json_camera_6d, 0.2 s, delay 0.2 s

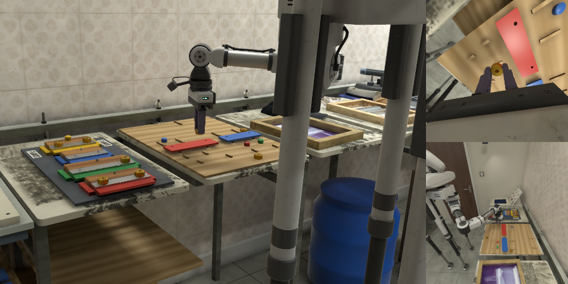R -41 -42 1456, -3 95 30, -31 -29 91, 25. Base. Camera 478, 3 -96 -29
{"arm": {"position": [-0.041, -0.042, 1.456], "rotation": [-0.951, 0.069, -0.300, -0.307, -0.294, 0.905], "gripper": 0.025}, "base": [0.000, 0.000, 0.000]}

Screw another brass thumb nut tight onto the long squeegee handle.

{"arm": {"position": [-0.118, -0.027, 1.399], "rotation": [-0.811, 0.147, -0.566, -0.584, -0.256, 0.770], "gripper": 0.000}, "base": [0.000, 0.000, 0.000]}
